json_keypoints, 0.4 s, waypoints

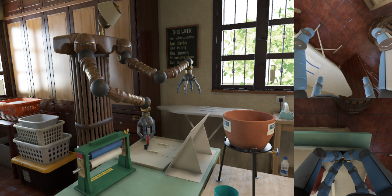R 509 -98 21, 0 0 -100, 68 74 0, 11, tips 0 -16 176, 15 0 174, 0 15 174, -16 0 175. L 607 566 298, 0 0 -100, 4 -100 0, 195, tips 0 110 179, 110 0 179, 0 -110 179, -110 0 179. Base. Camera 1314 -1426 596, -50 85 -17, 86 51 -4
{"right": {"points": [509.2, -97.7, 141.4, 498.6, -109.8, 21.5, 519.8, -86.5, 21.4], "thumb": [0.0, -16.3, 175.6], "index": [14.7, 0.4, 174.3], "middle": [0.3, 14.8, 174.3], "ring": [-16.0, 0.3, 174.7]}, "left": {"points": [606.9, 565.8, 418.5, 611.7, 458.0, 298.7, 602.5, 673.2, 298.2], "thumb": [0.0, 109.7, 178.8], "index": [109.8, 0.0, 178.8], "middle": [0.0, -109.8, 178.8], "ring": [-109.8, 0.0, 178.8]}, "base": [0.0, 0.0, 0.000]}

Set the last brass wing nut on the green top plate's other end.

{"right": {"points": [507.9, -107.8, 184.4, 501.2, -115.8, 64.5, 514.4, -100.8, 64.4], "thumb": [0.0, -5.3, 168.6], "index": [-1.4, -0.6, 164.2], "middle": [0.3, 0.8, 165.3], "ring": [1.0, -0.8, 164.8]}, "left": {"points": [607.0, 565.6, 418.5, 611.7, 457.9, 298.7, 602.6, 673.1, 298.4]}, "base": [0.2, 0.1, 0.000]}
